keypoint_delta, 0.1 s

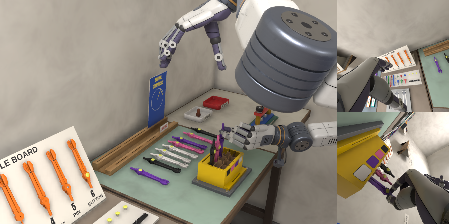R 191 491 1029, -87 -14 47, -48 1 -88, 0, tips 16 37 124, 16 57 126, 7 45 64, -10 42 57, -21 41 52. L 61 211 768, 0 100 0, 98 0 -18, 96, tips 15 12 123, 21 -106 124, 4 -106 125, -13 -107 122, -28 -104 102. Base. Camera 643, 1 39 92, 100 -4 0

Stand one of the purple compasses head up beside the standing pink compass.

R500522500500500500500500500t501508498i502491497m500500500r500499500l500500500 L500500500 B500500500
